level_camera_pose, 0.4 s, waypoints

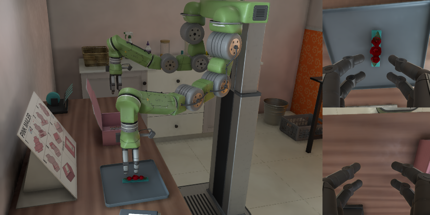R -244 524 1623, -3 100 0, 25 0 -97, 55, tips 18 -36 146, 18 35 147, -18 36 146, -18 -35 147. L -102 605 970, 0 100 1, 16 1 -99, 42, tips 18 29 147, 18 -29 146, -18 -28 146, -18 29 146. Base. Camera 1475, 1 36 93, 100 -2 0
R439631656497600500525500403055t500500500i500500500m500500500r500500500 L474651492500600501516501401042t500500500i500500500m500500500r500500500 B500500500

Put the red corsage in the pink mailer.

L474664493500600499517499401042
